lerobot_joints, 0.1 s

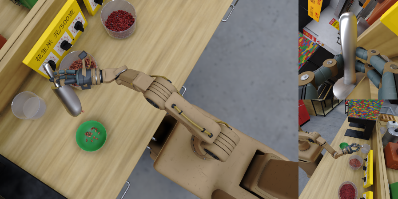R joints 6 68 72 111 82 -34, 621 91 1070, 80 58 14, 46 -44 -77, 10, tips 0 -11 120, 10 14 122, -10 11 121. Torso joints 485. Camera 236 118 1842, 9 -16 -98, -86 -51 0
{"j1.pos": 6.4, "j2.pos": 68.5, "j3.pos": 71.8, "j4.pos": 110.9, "j5.pos": 81.7, "j6.pos": -34.4, "grip.pos": 9, "thumb_x.pos": 0.0, "thumb_y.pos": -11.1, "thumb_z.pos": 120.3, "index_x.pos": 9.7, "index_y.pos": 14.5, "index_z.pos": 122.1, "middle_x.pos": -9.7, "middle_y.pos": 11.4, "middle_z.pos": 121.0, "t1.pos": 485.3}

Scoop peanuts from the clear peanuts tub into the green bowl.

{"j1.pos": 6.4, "j2.pos": 67.0, "j3.pos": 72.5, "j4.pos": 113.6, "j5.pos": 82.4, "j6.pos": -43.9, "grip.pos": 0, "thumb_x.pos": 0.0, "thumb_y.pos": 11.4, "thumb_z.pos": 107.4, "index_x.pos": 9.7, "index_y.pos": -7.4, "index_z.pos": 111.6, "middle_x.pos": -9.7, "middle_y.pos": -6.9, "middle_z.pos": 111.1, "t1.pos": 485.3}
